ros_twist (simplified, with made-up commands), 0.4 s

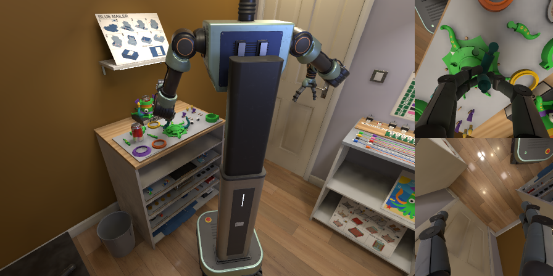R 420 -587 1082, 0 0 -100, 0 100 0, 126, tips 0 -75 146, 12 74 147, -12 74 147. L 438 358 974, 1 -1 -100, 29 96 -1, 7, tips 0 12 145, 12 -10 146, -12 -14 146. Base. Camera -837 281 1625, 83 -13 -54, -14 -99 1

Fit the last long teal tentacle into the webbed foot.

right_twist: {linear: {x: 0.002, y: -0.003, z: -0.002}, angular: {x: 0.00, y: 0.00, z: 0.00}}
right_gripper: {position: 0.126}
right_thumb: {thumb_x: 0.000, thumb_y: 0.000, thumb_z: 0.000}
right_index: {index_x: 0.000, index_y: 0.000, index_z: 0.000}
right_middle: {middle_x: 0.000, middle_y: 0.000, middle_z: 0.000}
left_twist: {linear: {x: 0.002, y: -0.003, z: 0.000}, angular: {x: 0.00, y: 0.00, z: 0.00}}
left_gripper: {position: 0.000}
left_thumb: {thumb_x: 0.000, thumb_y: 0.000, thumb_z: 0.000}
left_index: {index_x: 0.000, index_y: 0.000, index_z: 0.000}
left_middle: {middle_x: 0.000, middle_y: 0.000, middle_z: 0.000}
cmd_vel: {linear: {x: -0.052, y: 0.023}, angular: {z: 0.072}}
